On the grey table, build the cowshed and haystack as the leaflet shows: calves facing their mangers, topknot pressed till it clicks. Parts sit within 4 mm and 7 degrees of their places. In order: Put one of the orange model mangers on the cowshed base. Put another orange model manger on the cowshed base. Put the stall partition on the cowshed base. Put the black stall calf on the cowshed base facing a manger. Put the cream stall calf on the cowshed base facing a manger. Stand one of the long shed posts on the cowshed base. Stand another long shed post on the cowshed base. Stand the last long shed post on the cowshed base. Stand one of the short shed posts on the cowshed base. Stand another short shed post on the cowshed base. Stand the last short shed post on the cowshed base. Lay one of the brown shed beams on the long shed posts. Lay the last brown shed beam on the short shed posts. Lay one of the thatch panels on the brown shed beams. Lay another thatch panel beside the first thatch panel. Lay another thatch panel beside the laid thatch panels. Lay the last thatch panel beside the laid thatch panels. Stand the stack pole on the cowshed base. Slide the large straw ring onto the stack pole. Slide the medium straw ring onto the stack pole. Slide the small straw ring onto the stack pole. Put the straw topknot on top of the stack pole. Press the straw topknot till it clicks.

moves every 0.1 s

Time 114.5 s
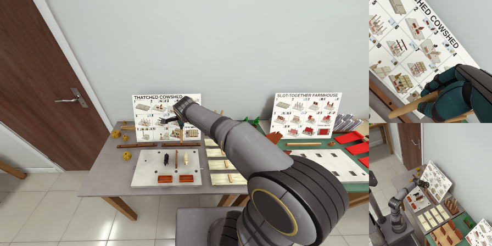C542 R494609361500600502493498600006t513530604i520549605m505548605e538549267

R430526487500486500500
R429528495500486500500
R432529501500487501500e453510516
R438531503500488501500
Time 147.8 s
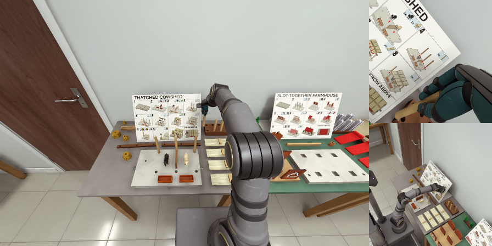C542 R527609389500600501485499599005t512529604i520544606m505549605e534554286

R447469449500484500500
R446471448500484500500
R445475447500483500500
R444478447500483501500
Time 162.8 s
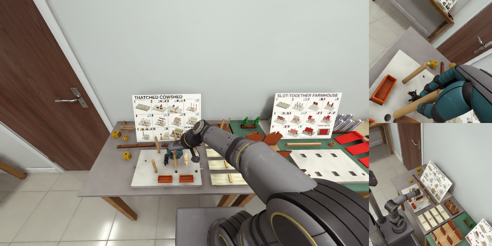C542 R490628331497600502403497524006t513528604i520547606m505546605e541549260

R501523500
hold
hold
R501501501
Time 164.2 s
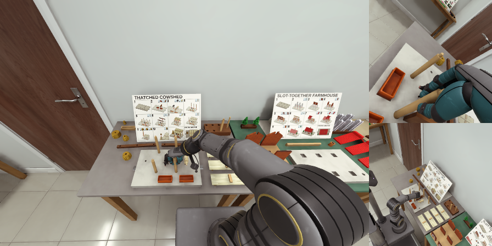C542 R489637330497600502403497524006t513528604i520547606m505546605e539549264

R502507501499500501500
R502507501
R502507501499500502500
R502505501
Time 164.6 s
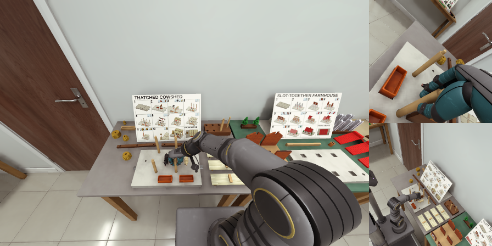C542 R490639330496600501403496524006t513528604i520547606m505546605e539549266

hold
hold
hold
Rt501509497i499493497m500497498
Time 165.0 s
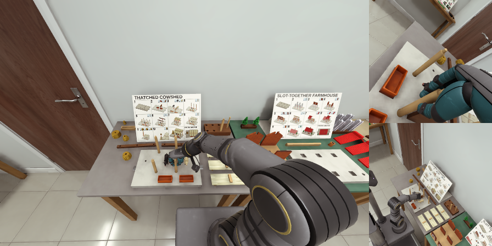C542 R490640330495600501403495524006t513528604i520547606m505546605e538549266

Rt500503499i500498499m500499499
Rt500499500i500501500m500501500
Rt500499500i499502500m500501500
R500498501t500498500i500502500m500502500
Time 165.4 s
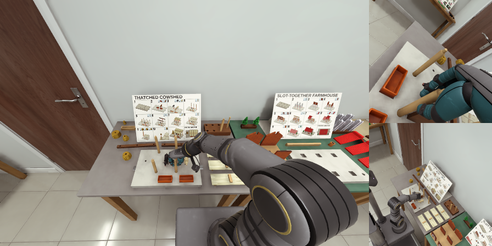C542 R490640330495600501403495524009t513527604i520549606m505547605e538549266

R500496501t500498500i500502500m500503500
R500491500t500494500i500507500m500508500
R501484500t500493500i499509500m500510500
R501472500t500495500
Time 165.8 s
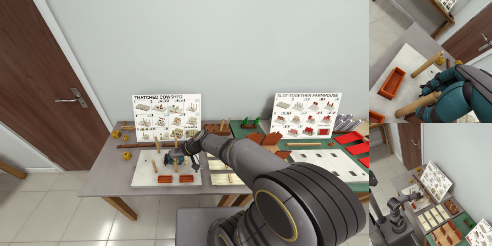C542 R490637330495600501403495524022t512521604i520556605m505555605e539549265

R501461501
R503451503500501500500i500501500m501502500
R507448507500503500500i500501500
R522457521499511500500
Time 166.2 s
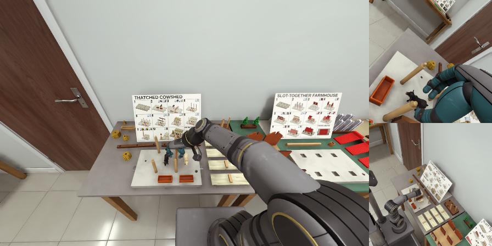C542 R491622332495600501404495526027t512520604i520559606m505558605e542549258

R537472536499519499500
R549486548498525499500
R554494554499528499500
R556498555499528499500
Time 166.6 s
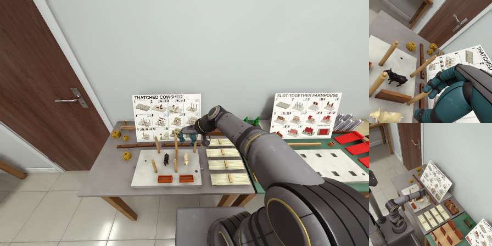C542 R506616346496600500414497551027t512520604i520559606m506559605e541549260

R556499555499529499500
R556500555499529499500
R556500555500529499500
R556500555500529499500
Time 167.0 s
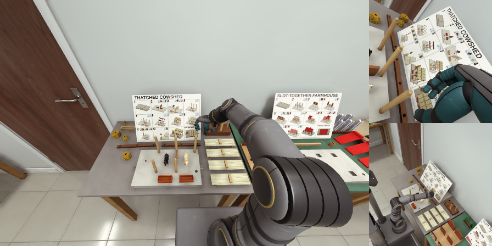C542 R524616364497600500435498576027t512520604i520559606m506559605e540550270

R556500555500529498500
R556499555500529498500
R556500555500529498500
R556499555500529499500e496517545
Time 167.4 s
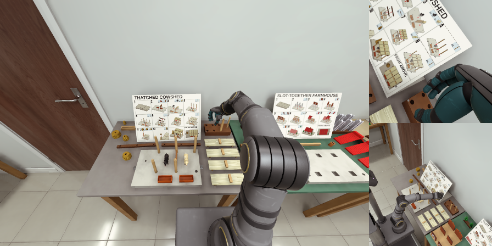C542 R542616382499600499463500593027t512520604i520559606m506559605e539553282

R555500555500528499500
R553502553501527499500
R548506549501525498500
R535512535501518499500
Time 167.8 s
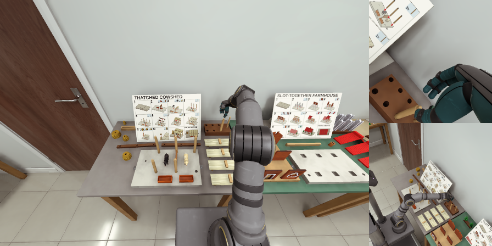C542 R559617398500600499492501600027t512520604i520559606m506559605e539560298

R520516521501511499500
R507513509
R502508503
hold
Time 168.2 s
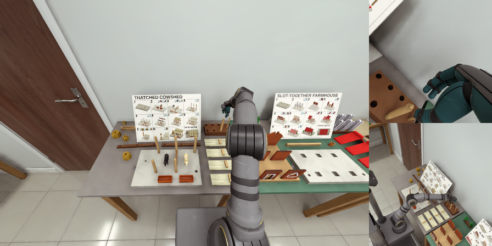C542 R563621402500600500498500600027t512520604i520559606m506559605e539564303

hold
hold
hold
R500506500
R500513500
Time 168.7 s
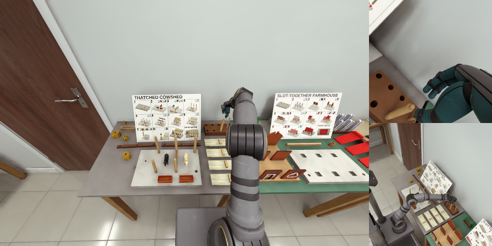C542 R562622402500600500498500600027t512520604i520559606m506559605e539564303

R500524500
R501531500
R501536499
R501536500t500502501i500497500m500498501
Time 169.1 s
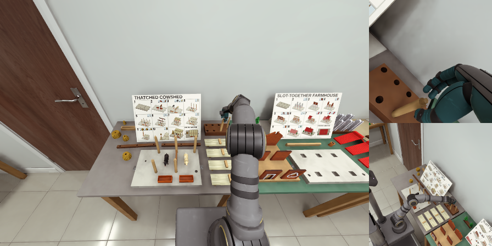C542 R563632402500600500498500600027t512520604i520559606m506559605e540565304

R500531500t501503500m500499500
R500525500t500501500m500499500
R500515500t500505500i500494500m500495500
R500508500
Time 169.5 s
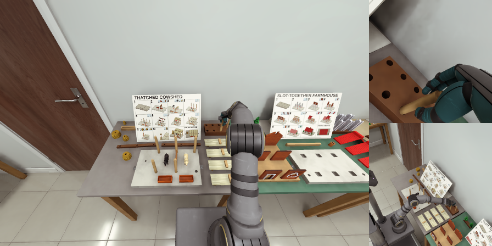C542 R562640402500600500498500600020t513523605i520555606m506555605e541567306

Ri500494500m500495500
Rt500505500i500494500m500494500
Rt500505500i500494500m500495500
Rt500505500i500494500m500495500
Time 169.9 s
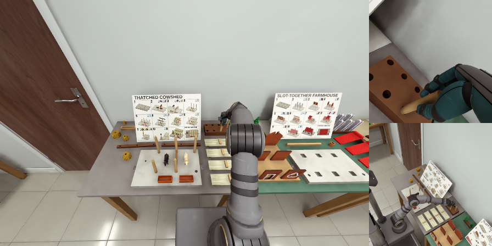C542 R562640402500600500498500600009t513527605i520549606m506549606e541567306

Rt500500499i500498500m500494500
Rt501505499i500497499m500498499
Rt501511497i499495498m499497498
Rt501515495i499494497m499497497
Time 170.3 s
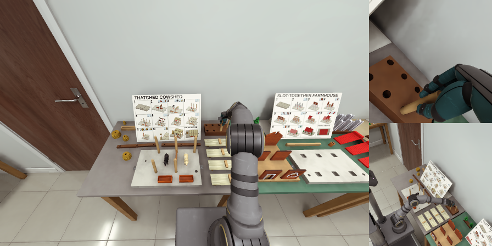C542 R562640402500600500498500600007t513528605i520547606m505548606e541567306

Rt501511497i499495498
Rt501511497i498494498m500494498
Ri498493498
hold
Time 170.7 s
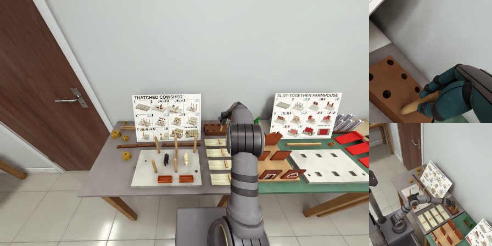C542 R562640402500600500498500600006t512529605i520547606m505548606e541567306

Rt502512496m500494497
hold
hold
R500490500t501513496
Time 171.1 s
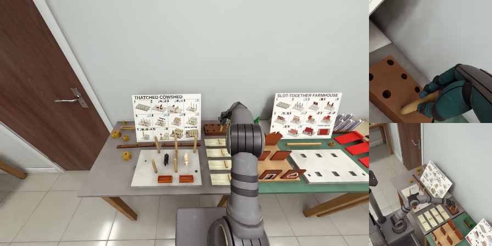C542 R562640402500600500498500600006t513529605i520547606m506548606e541567306

R500480500i498493497m499493497
R500465500
R501455500
R501455500
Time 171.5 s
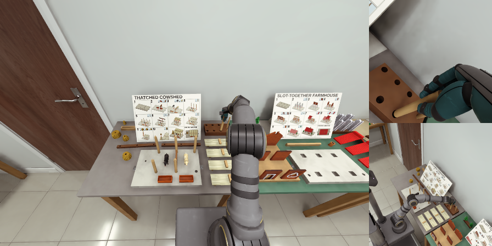C542 R562629402500600500498500600006t512529605i520547606m505548605e540565304

R501463500t502514495
R500477500i498492497
Rt502515495
hold
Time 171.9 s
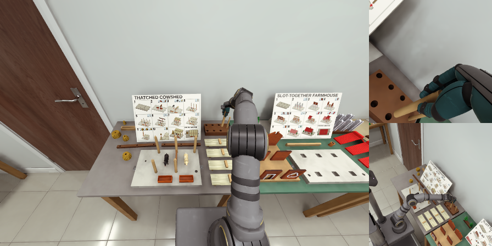C542 R562622402500600500498500600006t513529605i520547606m505548606e540564303

hold
hold
hold
B496506500
B490518500
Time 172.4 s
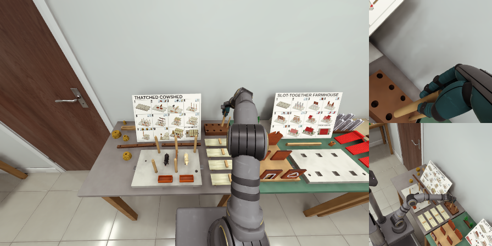C542 R562622401500600500498500600006t513529605i520547606m505548606e539564302

B482531500
R497498498 B476541500
B472548500
B469552500
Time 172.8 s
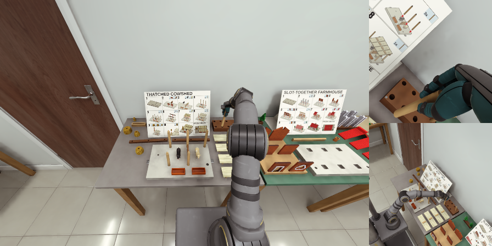C542 R558621400500600500499500600006t513529605i520547606m505548606e537563303

B468554500
B470552500
B474546500
B478537500
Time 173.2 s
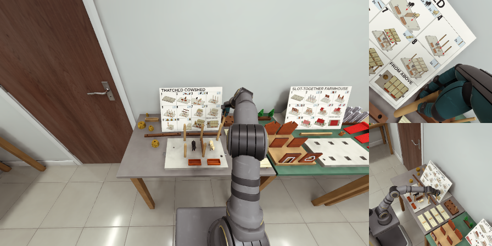C543 R560621399500600500498500600006t513529605i520547606m505548606e540563301

B484526500
B492514501
hold
hold
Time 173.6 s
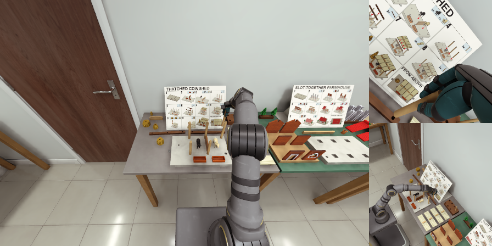C543 R561623403500600500498500600006t513529605i520547606m505548606e538565303

hold
hold
hold
hold
R500491500
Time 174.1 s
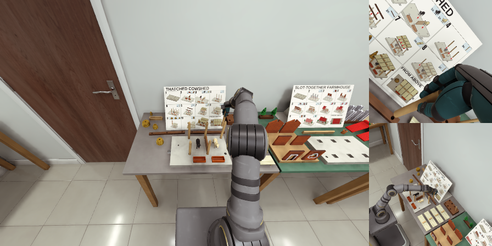C543 R560623402500600500498500600006t513529605i520547606m505548606e538565303

R500480500
R500460500
R501443500
R501429499t501514495m500492496
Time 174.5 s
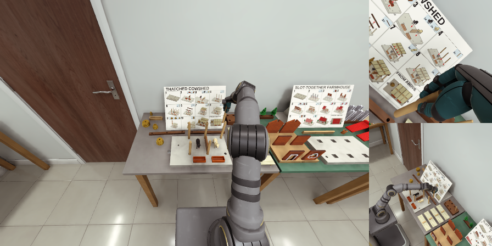C543 R560612402500600500498500600006t513529605i520547606m505548606e538564302

R501426494
R500445473
R499471450
R498499432501500500500
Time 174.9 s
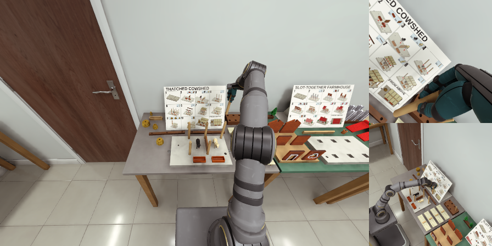C543 R560593396500600500498500600006t512529605i520547606m505548605e538560296

R497519427
R497538431
R497551437
R497560443
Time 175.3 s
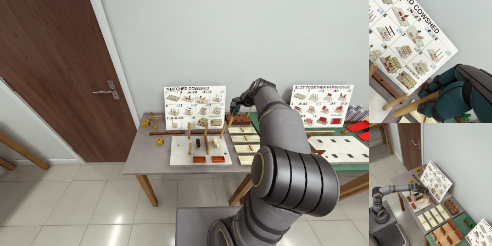C543 R559602374500600502498498600006t512529605i520547606m505548605e540551272

R497564448500500500500
R497568461
R498568476
R499558489
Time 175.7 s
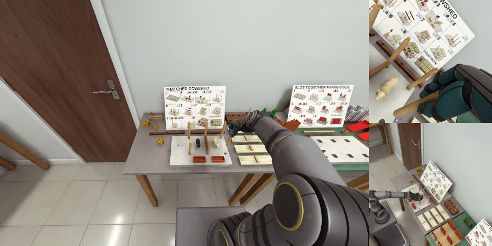C543 R558623360500600503498497600006t512529605i520547606m505548605e542550262

R501544496
R501525499
R501512500
hold
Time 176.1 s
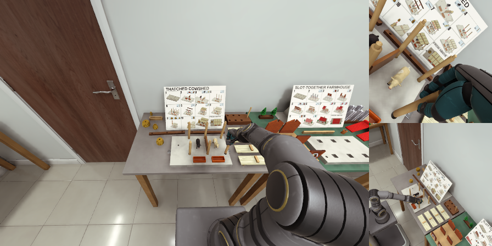C543 R558635358500600502498498600006t512529605i520547606m505548605e542550266

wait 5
R500500501
hold
hold
R500500501
R501502501
R501504501
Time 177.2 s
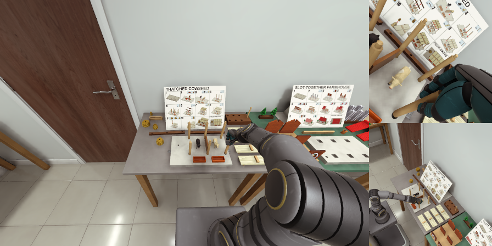C543 R558635359500600502498498600006t512529605i520547606m505548605e541550266

R501506501
R501507500
R501508500
R501508500
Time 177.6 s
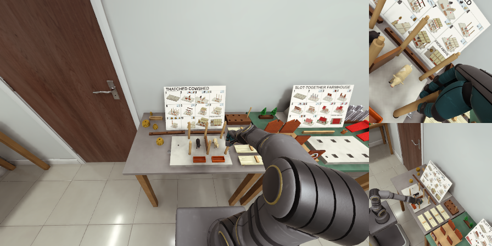C543 R559637359500600502498498600006t512529605i520547606m505548605e541550268

R500507501
R500507501
R500507501500500499500
R500508500
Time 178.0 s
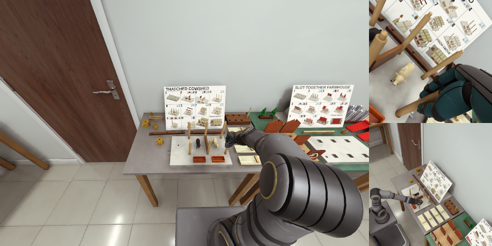C543 R559640359501600502498498600006t512529605i520547606m505548605e541551269

R500506500
hold
hold
hold
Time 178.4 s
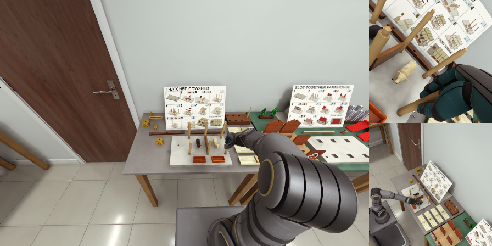C543 R558641359501600502498498600006t512529605i520547606m505548605e540551270

hold
R500501501t500507498i499496499m500496498
Rt500499500i500501500m500501500
hold
R500500500t500498500i500502500m500502500
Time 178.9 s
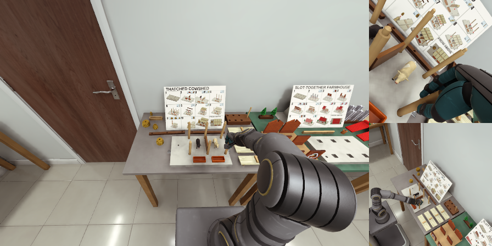C543 R558641359501600502498498600009t512527605i520548606m505549606e540551271

R500498500t500498500i500502500m500502500
R500496500t500497500i500503500m500503500
R500491501t500492500i500510500m500509500
R500485501t501494500
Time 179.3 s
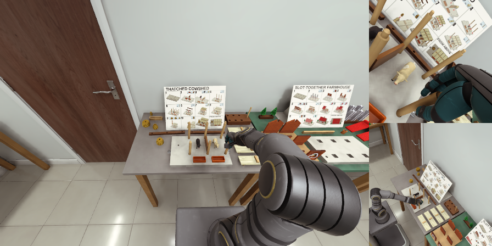C543 R558640359501600502498498600020t512522605i520554606m505555606e540551270

R500473501
R500462501
R500452502
R497451505
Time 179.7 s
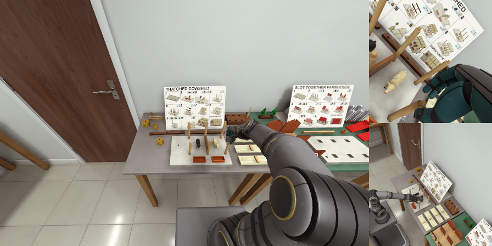C543 R558627359501600503498497600027t513520605i520559606m505559606e542550263

R486471518501500500500t500499500i500501500m500501500
R474497535502500500500
R469516552502500501500
R471522563502500501500
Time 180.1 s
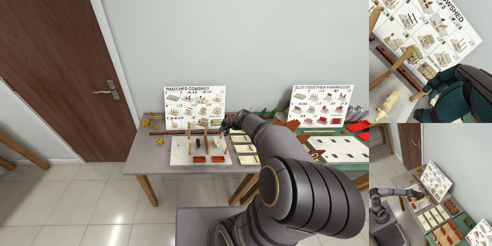C543 R550625370501600504498496600028t513519605i520560606m505560606e540550269

R478521569
R481520571502500501500
R483521572e481530566
R484525568502500501500e484535562
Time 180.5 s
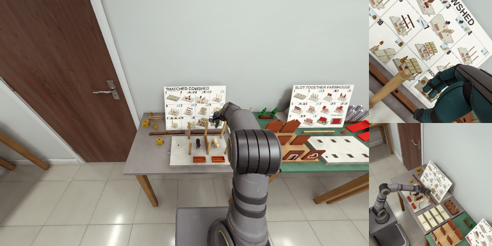C543 R544632393500600505499495600028t513519605i520560606m506560606e533557290

R487537554502499500500
R492547536
R497545519
R500536508
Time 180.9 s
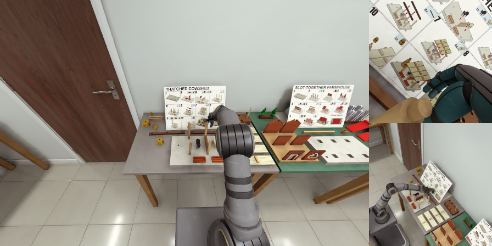C543 R541645405500600506498494600028t513519605i520560606m506560606e531567305

R500521503
hold
hold
hold
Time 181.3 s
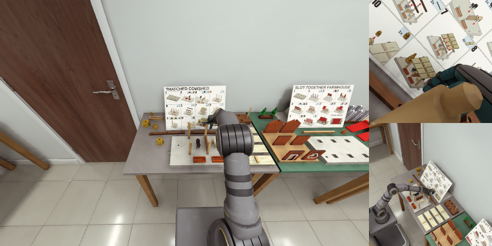C543 R541649405500600506498494600028t513519605i520560606m505560606e532569307

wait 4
R501499499
hold
hold
R501500500
hold
hold
R501506500
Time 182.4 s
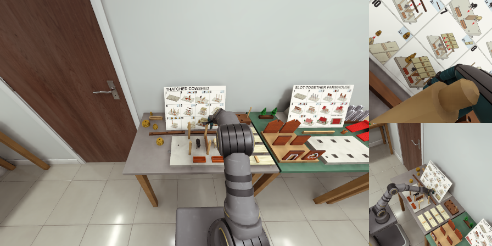C543 R541649405500600506498494600028t513519605i520560606m505560606e532569307

R501514500
R501528500
R502537500t500502499i500497499m500499499
R502537499t500502500m500498500
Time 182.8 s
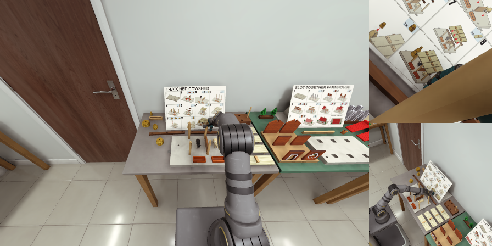C543 R541656405500600506498494600028t513519605i520559606m505560606e534571310

R502530499t500503500i500495500m500496500
R501518500t500504500i500495500m500495500
Rt500505500i500495500m500494500
Ri500494500m500494500
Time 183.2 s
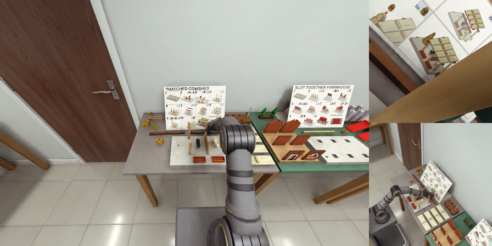C543 R542664405500600506498494600019t513523604i520554605m505555605e537574312

Rt500504500i500495500m500495500
Rt499500500i500499500m500494500
R500501500t500504499i499498499m500498499
Rt501511497i499495498m500496498
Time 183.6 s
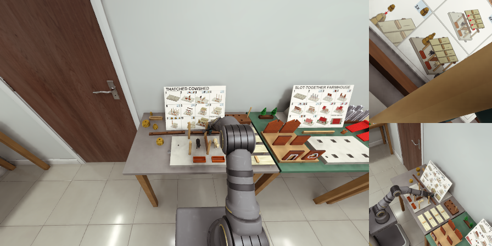C543 R542664405500600507498493600015t513523605i520551606m506551606e537574312

Rt501517494i499492497m499494496
Rt502518494i499492497m499493496
hold
hold
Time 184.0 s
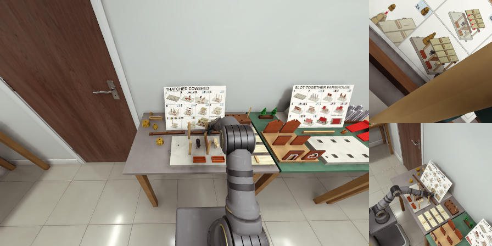C543 R542664405500600506498494600013t513525604i520551605m505551605e537574312

R500493500
R500484500
R500466500
R500450500
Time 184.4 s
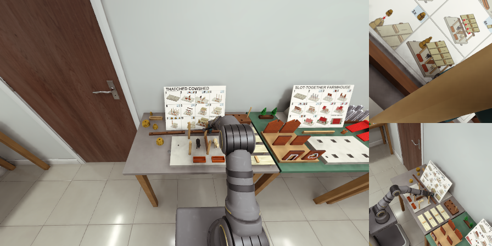C543 R542660405500600506498494600013t513525604i520551605m505551605e535572311

R501437500
R501430499
R499427496
R497427490
